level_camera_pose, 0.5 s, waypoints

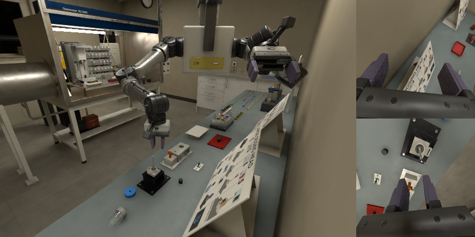R -79 373 597, 0 100 0, -100 0 5, 28. L 268 69 477, -10 51 -85, -99 0 11, 94. Base. Camera 1394, 0 39 92, 100 -1 0
R480593399500600500400500505028 L567517369490551415401500511094 B500500500

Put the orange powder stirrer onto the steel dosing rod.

R491608420500600500435500424028
